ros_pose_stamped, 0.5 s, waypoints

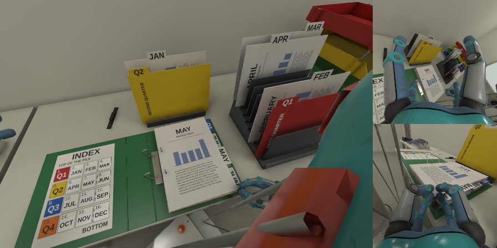R 111 -243 776, 83 54 -10, 39 -71 -59, 11, tips 0 -11 122, 11 0 123, 0 13 122, -12 0 122. L 450 90 1075, 31 -93 -18, 6 -17 98, 126, tips 0 73 123, 73 0 123, 0 -73 123, -73 0 123. Base. Head -40 52. Camera 133 -48 1214, 47 -40 -79, -64 -77 0
right_pose: {position: {x: 0.1105, y: -0.2428, z: 0.7760}, orientation: {x: -0.743, y: 0.022, z: -0.549, w: 0.383}}
right_gripper: {position: 0.0109}
right_thumb: {thumb_x: 0.0000, thumb_y: -0.0114, thumb_z: 0.1216}
right_index: {index_x: 0.0113, index_y: 0.0000, index_z: 0.1226}
right_middle: {middle_x: 0.0000, middle_y: 0.0129, middle_z: 0.1224}
right_ring: {ring_x: -0.0115, ring_y: 0.0000, ring_z: 0.1222}
left_pose: {position: {x: 0.4499, y: 0.0901, z: 1.0747}, orientation: {x: 0.759, y: 0.123, z: 0.100, w: 0.632}}
left_gripper: {position: 0.1261}
left_thumb: {thumb_x: 0.0000, thumb_y: 0.0727, thumb_z: 0.1231}
left_index: {index_x: 0.0728, index_y: 0.0000, index_z: 0.1231}
left_middle: {middle_x: 0.0000, middle_y: -0.0728, middle_z: 0.1231}
left_ring: {ring_x: -0.0728, ring_y: 0.0000, ring_z: 0.1231}
base: {forward: 0.0000, left: 0.0000, turn_left: 0.000}
head: {pan: -0.698, tilt: 0.906}

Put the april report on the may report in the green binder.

right_pose: {position: {x: 0.0509, y: -0.3601, z: 0.9233}, orientation: {x: -0.730, y: -0.263, z: -0.526, w: 0.348}}
right_gripper: {position: 0.0191}
right_thumb: {thumb_x: 0.0000, thumb_y: -0.0154, thumb_z: 0.1227}
right_index: {index_x: 0.0163, index_y: 0.0000, index_z: 0.1228}
right_middle: {middle_x: 0.0000, middle_y: 0.0160, middle_z: 0.1229}
right_ring: {ring_x: -0.0165, ring_y: 0.0000, ring_z: 0.1225}
left_pose: {position: {x: 0.4497, y: 0.0901, z: 1.0748}, orientation: {x: 0.759, y: 0.123, z: 0.100, w: 0.632}}
